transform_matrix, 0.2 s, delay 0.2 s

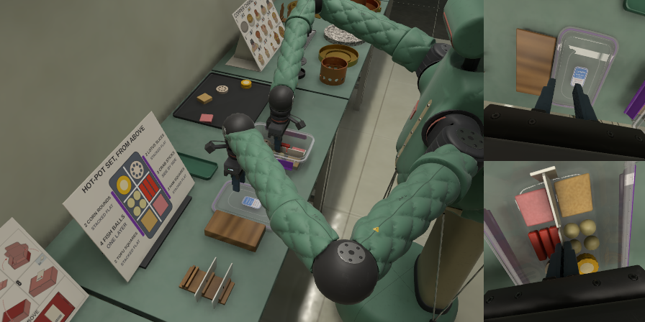R 590 10 867, 0 0 -100, 13 99 0, 2. L 652 326 961, 0 -1 -100, -14 -99 0, 30. Base. Camera 408 1195 1863, 19 -72 -67, -97 -26 0
right matrix: -0.991 0.131 -0.002 0.590 0.131 0.991 0.002 0.010 0.002 0.002 -1.000 0.867; gripper: 0.002
left matrix: 0.990 -0.139 0.002 0.652 -0.139 -0.990 -0.005 0.326 0.003 0.005 -1.000 0.961; gripper: 0.030
base: 0.000 0.000 0.000

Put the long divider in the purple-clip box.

right matrix: -0.991 0.131 -0.001 0.590 0.131 0.991 0.002 0.010 0.001 0.002 -1.000 0.868; gripper: 0.017
left matrix: 0.990 -0.140 0.002 0.652 -0.140 -0.990 -0.005 0.326 0.003 0.005 -1.000 0.961
